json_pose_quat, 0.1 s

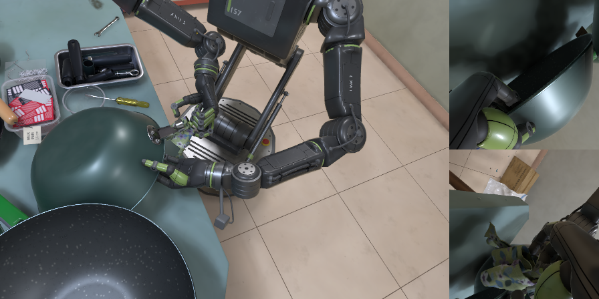R 459 17 137, 93 -23 -27, 13 93 -34, 33, tips 16 14 109, 15 79 109, 6 44 74, -10 40 66, -21 39 59. L 608 17 162, 31 -85 42, -7 42 91, 0, tips 16 -41 123, 20 -52 125, 7 -52 125, -12 -55 121, -26 -59 108. Camera 849 244 750, -53 -15 -83, -48 86 16
{"right": {"position": [0.459, 0.017, 0.137], "rotation": [0.576, -0.049, 0.796, -0.180], "gripper": 0.033, "thumb": [0.016, 0.014, 0.109], "index": [0.015, 0.079, 0.109], "middle": [0.006, 0.044, 0.074], "ring": [-0.010, 0.040, 0.066], "little": [-0.021, 0.039, 0.059]}, "left": {"position": [0.608, 0.017, 0.162], "rotation": [0.834, 0.528, 0.115, 0.114], "gripper": 0.000, "thumb": [0.016, -0.041, 0.123], "index": [0.020, -0.052, 0.125], "middle": [0.007, -0.052, 0.125], "ring": [-0.012, -0.055, 0.121], "little": [-0.026, -0.059, 0.108]}}

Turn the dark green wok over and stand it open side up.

{"right": {"position": [0.465, 0.012, 0.134], "rotation": [0.576, -0.049, 0.796, -0.179], "gripper": 0.032, "thumb": [0.015, 0.014, 0.109]}, "left": {"position": [0.608, 0.016, 0.163], "rotation": [0.833, 0.529, 0.118, 0.111], "thumb": [0.020, -0.077, 0.103], "index": [0.020, -0.033, 0.115], "middle": [0.005, -0.040, 0.118], "ring": [-0.011, -0.050, 0.119], "little": [-0.026, -0.057, 0.107]}}
